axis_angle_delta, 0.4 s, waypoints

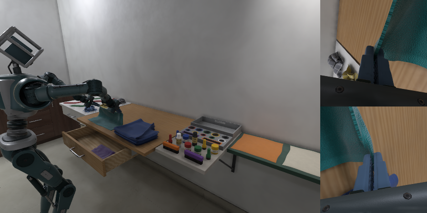R 616 -171 954, 67 22 -71, 72 0 69, 4. L 610 184 947, 82 -12 -56, -56 0 -83, 3. Base. Camera -166 -1341 1403, 71 64 -29, 67 -75 -1

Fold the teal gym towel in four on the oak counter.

right position: -2.3 0.3 -2.8; rotation: -0.38 0.50 0.78 0.2; gripper: 0.0
left position: -2.2 0.6 -2.9; rotation: 0.82 -0.39 -0.42 0.1; gripper: 0.4
base: 0.0 0.0 0.0
